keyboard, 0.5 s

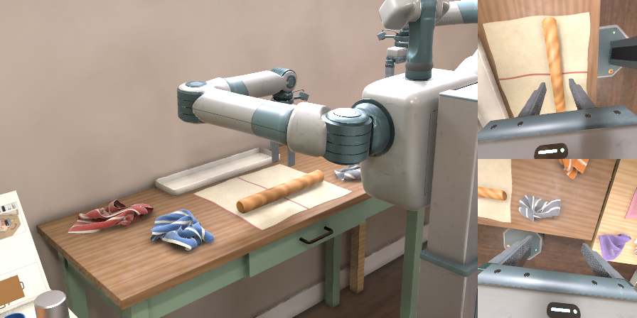R 539 485 1902, 0 100 0, 77 0 64, 128. L 116 630 1696, 0 100 0, 66 0 -75, 60. Base. Camera 1622, -1 34 94, 100 4 0

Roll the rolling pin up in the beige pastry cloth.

L> a13 f10 s37 q18 x3
